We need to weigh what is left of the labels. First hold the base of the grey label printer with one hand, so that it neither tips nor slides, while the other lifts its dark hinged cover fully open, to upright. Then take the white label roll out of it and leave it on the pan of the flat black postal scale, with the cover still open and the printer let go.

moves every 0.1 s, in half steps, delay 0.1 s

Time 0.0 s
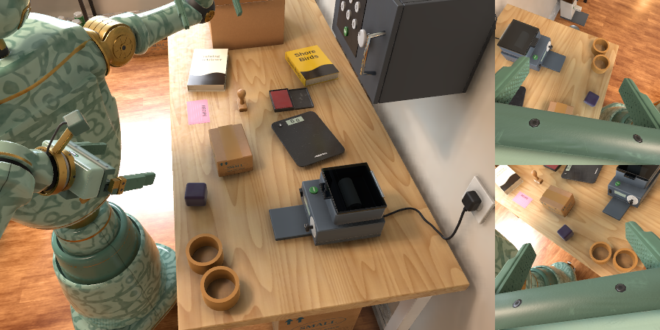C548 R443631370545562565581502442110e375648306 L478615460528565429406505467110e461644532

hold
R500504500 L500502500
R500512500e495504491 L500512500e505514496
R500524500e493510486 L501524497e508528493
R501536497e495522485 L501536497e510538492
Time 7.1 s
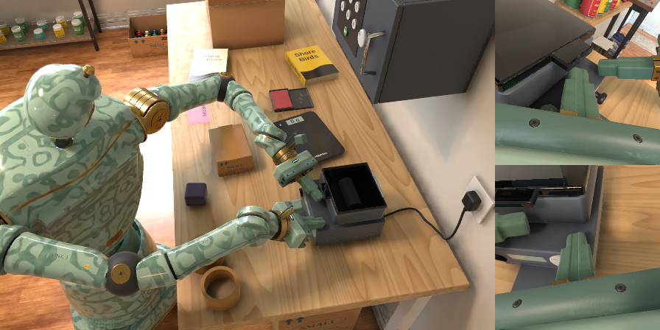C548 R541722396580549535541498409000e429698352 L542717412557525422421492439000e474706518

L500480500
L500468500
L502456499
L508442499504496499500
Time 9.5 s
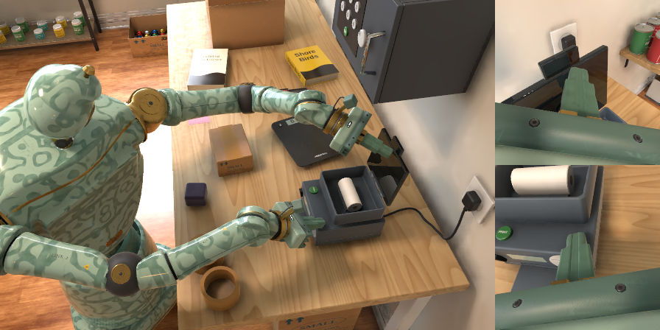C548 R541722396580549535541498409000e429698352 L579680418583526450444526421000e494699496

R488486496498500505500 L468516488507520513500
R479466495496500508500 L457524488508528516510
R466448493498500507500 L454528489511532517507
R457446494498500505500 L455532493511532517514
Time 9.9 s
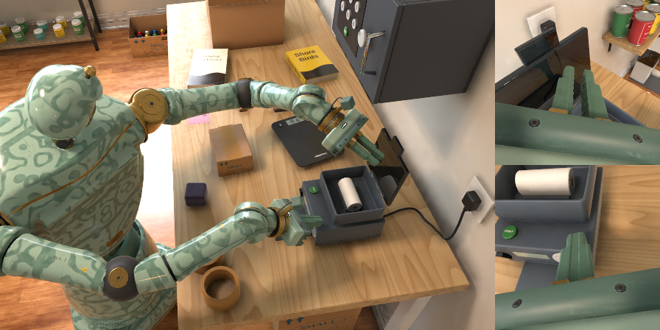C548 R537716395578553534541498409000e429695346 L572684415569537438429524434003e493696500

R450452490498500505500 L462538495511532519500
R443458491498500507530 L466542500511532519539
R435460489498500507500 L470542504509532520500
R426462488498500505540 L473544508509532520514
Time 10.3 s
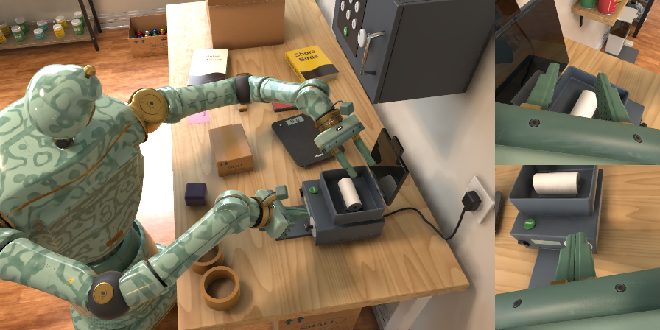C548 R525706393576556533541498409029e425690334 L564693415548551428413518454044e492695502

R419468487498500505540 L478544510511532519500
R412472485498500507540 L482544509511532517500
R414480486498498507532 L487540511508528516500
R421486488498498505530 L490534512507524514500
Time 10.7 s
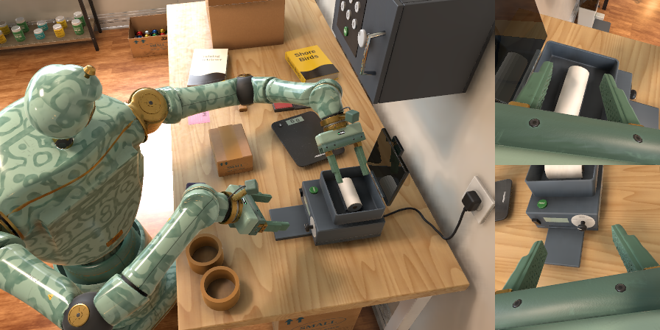C548 R507701390574559532541498409101e419686321 L561702417524560424403508476058e493695499

R442492491498500505500 L493524509506518511500
R462494495 L496514506504512505500
R482498498
hold
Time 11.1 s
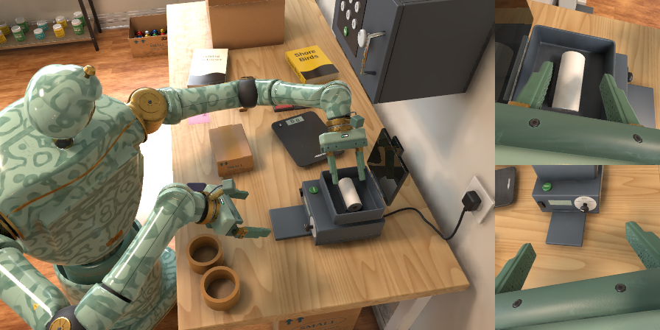C548 R498699388573561531541498409110e416684317 L560706418513563424401504486058e494695497

hold
R498498501
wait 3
R498498501 L499498503
hold
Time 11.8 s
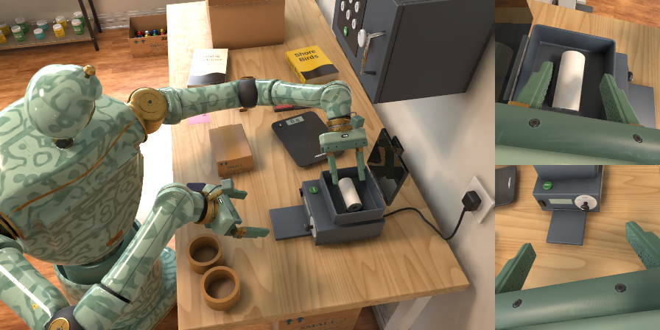C548 R498699388573561531541498409110e416684316 L560706419514563424401504486058e494695497

hold
hold
L502508495501498502500
L507520489503498501500
L508530487
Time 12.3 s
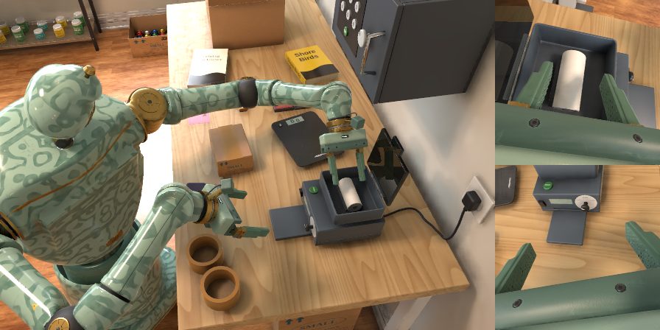C548 R498699389573561531541498409110e416684317 L561708418514564424401503485058e495695496

L507536489502498499500
R498498501 L504536492
L502532493
L501522496
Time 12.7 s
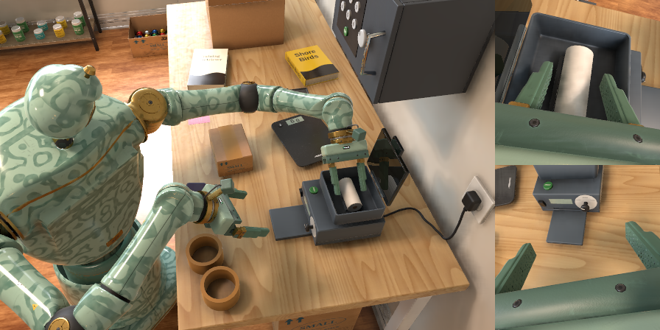C548 R498699389573561531541498409110e416684316 L562716415514565425401503484058e495698494

L499514498
hold
hold
hold
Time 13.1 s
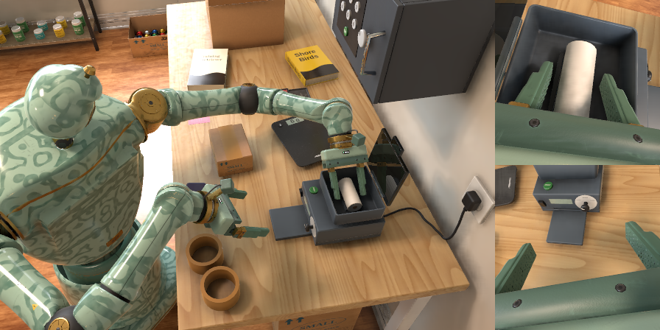C548 R498699389573561531541498409110e416684316 L562718415514565425401503484058e495699494

L500500500500500500470
hold
L498498501
hold
hold
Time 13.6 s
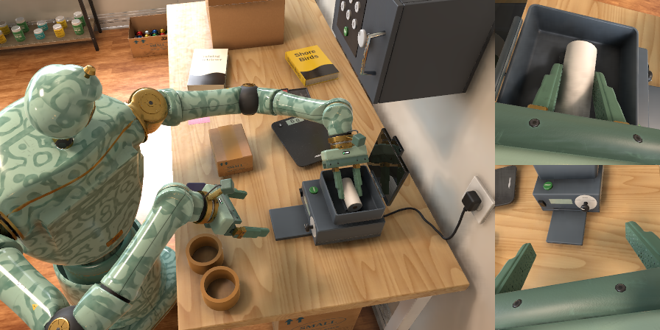C548 R498699389573561531541498409110e416684316 L562718415514565425401503484036e495699494

hold
L498488501500500500490
L496474501
L492458501
L488448502
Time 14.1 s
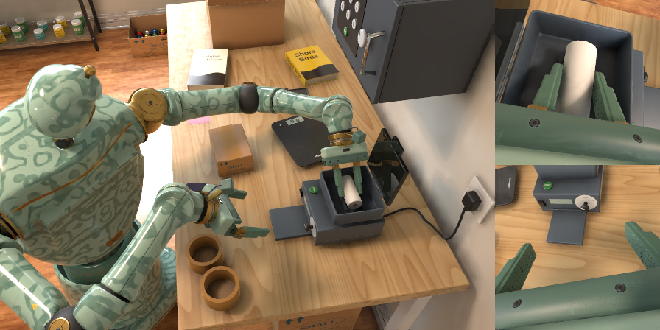C548 R498699389573561531541498409110e416684316 L562713415514565425401503484036e495697494

L490448501
L491456503
L492472518500496500500
L491488539500492500500
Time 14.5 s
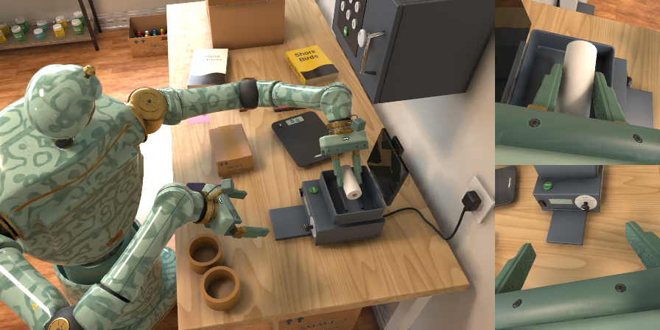C548 R498699388573561531541498409110e416684316 L560705417515565426402503483036e495694496

L487496571498486501500
L481500596499480503500
L478502610499476503500
L475508609501476502500
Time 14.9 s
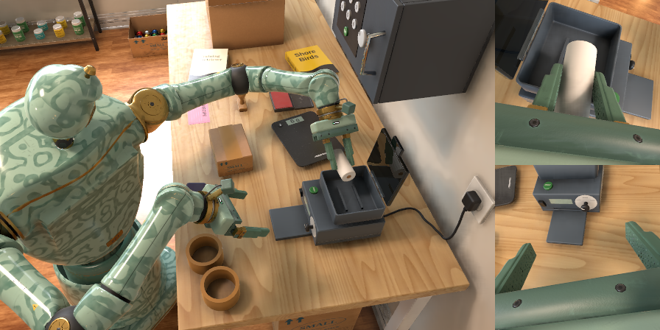C548 R498699389573561531541498409110e416684316 L557705435525564428405502469036e484687513

L475514607501476502500
L474518605501474502500e419382552
L477524606499472503500
L475532607499470503500
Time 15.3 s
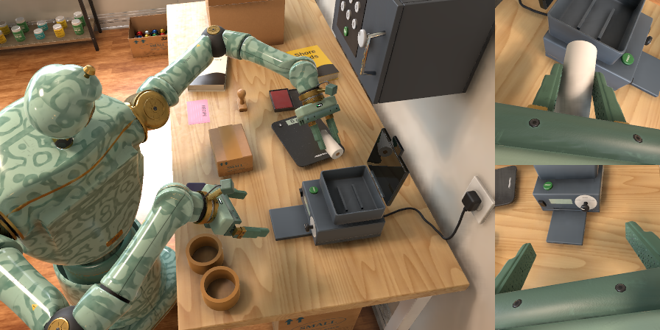C548 R498699388573561531541498409110e416684316 L552709458538565434413502451036e467665526

L476544604499468503500
L475550596501468502500
L478552582501470502500
L481552566501474502500
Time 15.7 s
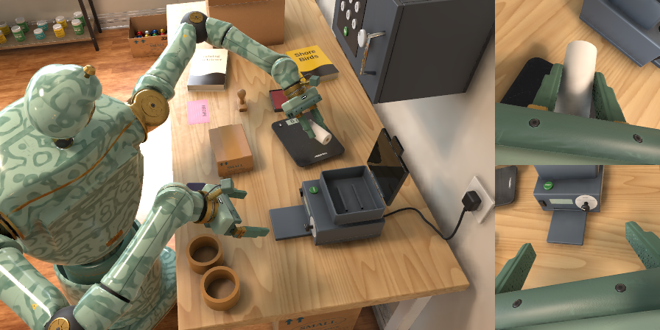C548 R498699389573561531541498409110e416684317 L547719478552565444426500432036e454659531

L488540543500480500500
L492524524500488500500
L495510510
L499502503
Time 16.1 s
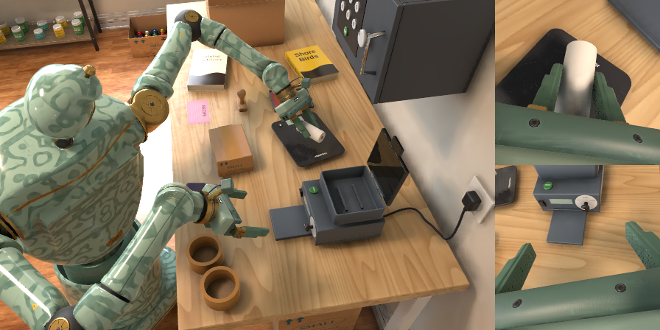C548 R498699389573561531541498409110e416684316 L545725485557565449434500425036e452659532

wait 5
L497498499
hold
hold
L500498500
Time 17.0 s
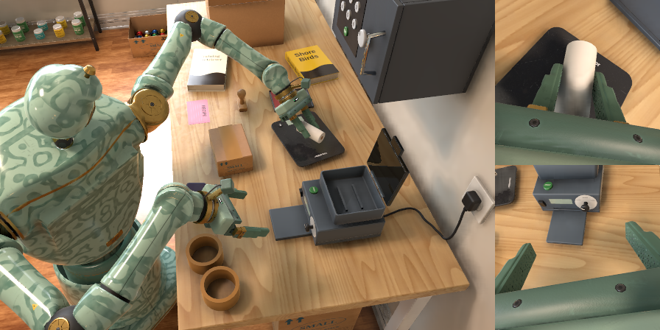C548 R498699389573561531541498409110e416684316 L545725485557565449433500425036e452659532

hold
L499502503
L498510507
L499518509
L499522509
L499522509
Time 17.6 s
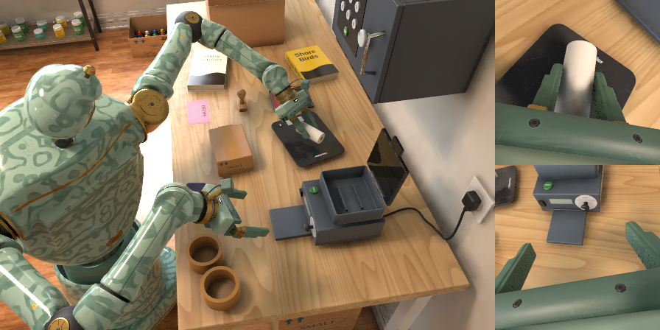C548 R498699389573561531541498409110e416684316 L545728486557565449433500425036e452661533

L498520505
L499516503
L499510503500498500500
hold
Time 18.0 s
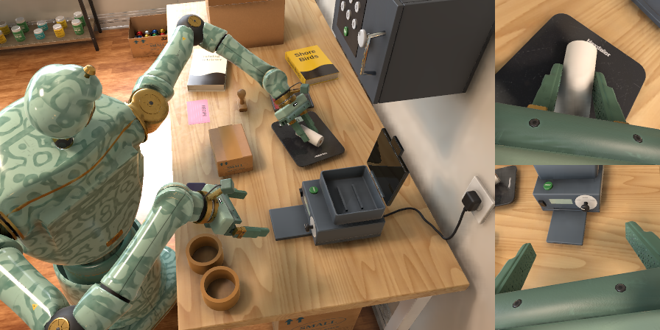C548 R498699389573561531541498409110e416684316 L545733487557565449434500425036e453664533

L498500501
hold
hold
L500500500500500500528
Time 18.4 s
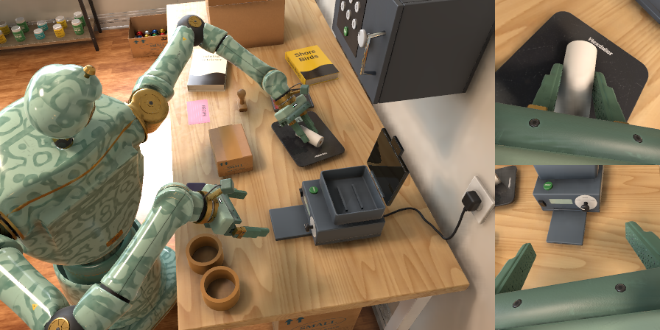C548 R498699389573561531541498409110e416684316 L545733487557565450434500425036e453664533

hold
hold
hold
L498492501
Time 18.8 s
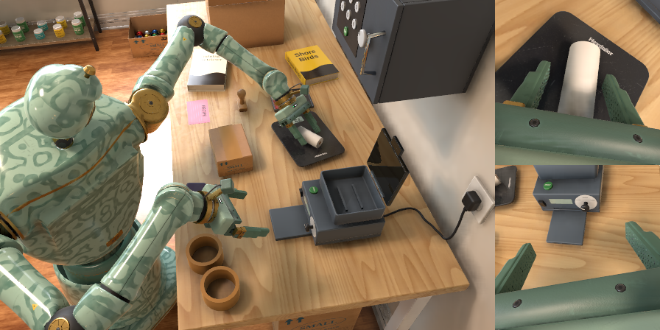C548 R498699389573561531541498409110e416684316 L545733487557565450434500425064e453664533

L496482501
L493468505500500500514
L490452508
L487442511500500500531
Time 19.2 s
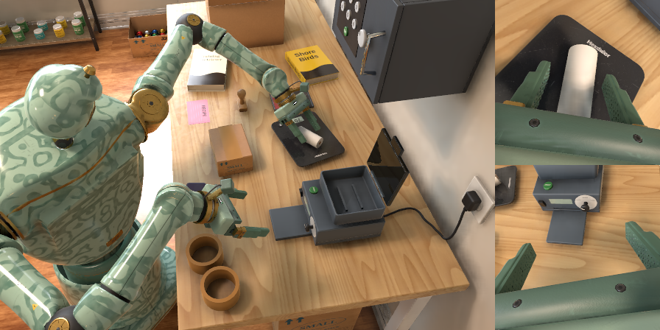C548 R498699389573561531541498409110e416684316 L545728488557565450434500425079e450660533

L484436514
L481432518500502500510
L477432519
L478438521500500500500
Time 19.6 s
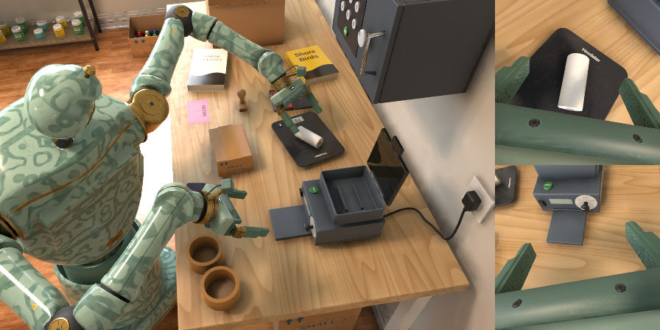C548 R498699389573561531541498409110e416684316 L541715491557565450434500425110e442653533

L481456518
L487474511
hold
hold
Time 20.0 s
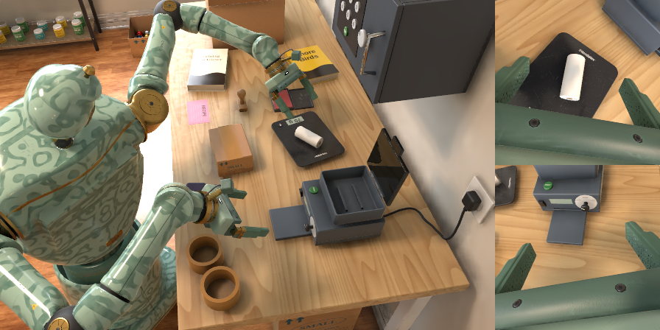C548 R498699389573561531541498409110e416684316 L537707494557565450434500425110e438651533

hold
L500498500
hold
hold
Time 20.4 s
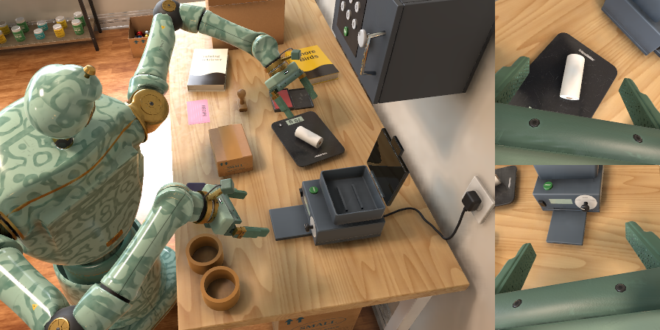C548 R498699389573561531541498409110e416684316 L538707494557565450434500425110e438651533

hold
hold
hold
hold
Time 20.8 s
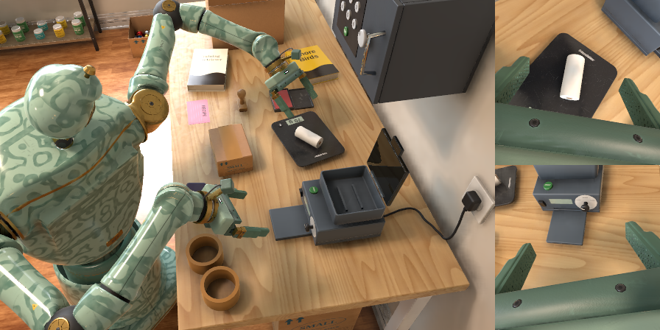C548 R498699389573561531541498409110e416684316 L538707494557565450434500425110e438651533

done
